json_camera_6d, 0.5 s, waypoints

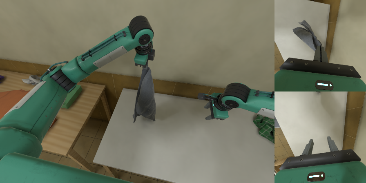R 364 109 621, 4 45 89, 15 -88 44, 50. L 41 -126 597, 14 37 92, 32 -89 31, 3. Base. Head 12 46. Camera 1704, 0 -69 -72
{"right": {"position": [0.364, 0.109, 0.621], "rotation": [-0.988, -0.111, 0.105, 0.146, -0.884, 0.443], "gripper": 0.050}, "left": {"position": [0.041, -0.126, 0.597], "rotation": [-0.938, -0.251, 0.240, 0.319, -0.895, 0.312], "gripper": 0.003}, "base": [0.000, 0.000, 0.000], "head": [0.202, 0.801]}

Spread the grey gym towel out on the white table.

{"right": {"position": [0.364, 0.109, 0.620], "rotation": [-0.988, -0.111, 0.105, 0.146, -0.884, 0.443], "gripper": 0.050}, "left": {"position": [0.041, -0.127, 0.597], "rotation": [-0.935, -0.254, 0.247, 0.325, -0.894, 0.310], "gripper": 0.004}, "base": [0.000, 0.000, 0.000], "head": [0.200, 0.801]}
